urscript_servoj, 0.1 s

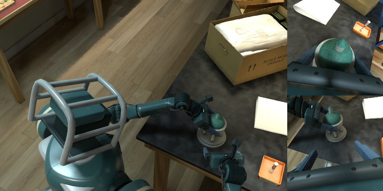R joints 30 55 -15 118 -101 69 -10, 492 -218 140, 53 57 -62, 73 -68 0, 110. L joints 53 -1 -42 76 -143 65 2, 615 -100 91, 52 -58 -62, -72 -70 5, 98. Torso joints 260. Base. Camera -120 -484 1141, 42 52 -75, 77 -64 0
servoj([0.5242, 0.9591, -0.2668, 2.0583, -1.7671, 1.2010, -0.1686]) # right
rq_move(1) # right
servoj([0.9322, -0.0095, -0.7325, 1.3331, -2.4874, 1.1343, 0.0379]) # left
rq_move(29) # left
set_torso([0.260])
set_base([0.000, 0.000, 0.0000])

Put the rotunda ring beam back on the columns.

servoj([0.9244, -0.0041, -0.7350, 1.3533, -2.4922, 1.1406, 0.0473]) # left
rq_move(52) # left
set_base([0.000, 0.000, 0.0002])
